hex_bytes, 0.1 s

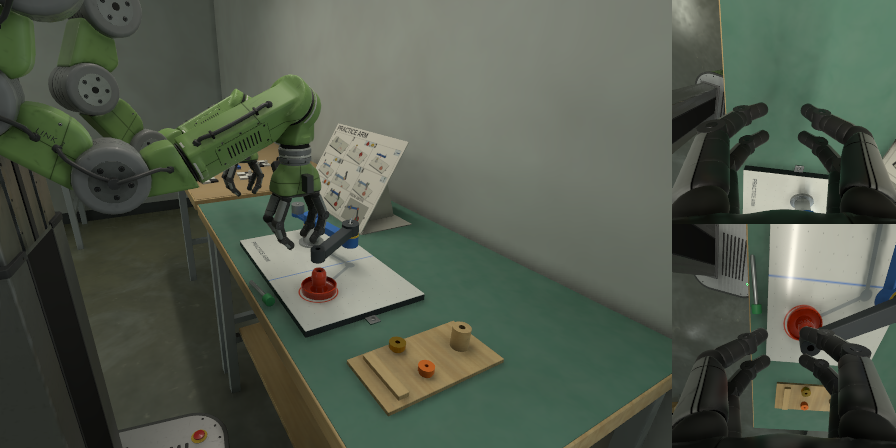R -71 312 696, 0 100 0, 82 0 58, 35, tips 18 -25 146, 18 25 146, -18 26 147, -18 -25 147. L -282 362 1163, -1 100 0, 81 1 59, 36, tips 18 26 146, 18 -26 146, -18 -26 147, -18 26 147. Base. Camera 461, 1 38 93, 100 -2 0

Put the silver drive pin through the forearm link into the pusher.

80380E804800800800B9980080080080080080080080080080080080080280E808808800800B778008008008008008008008008008008008007667DE800
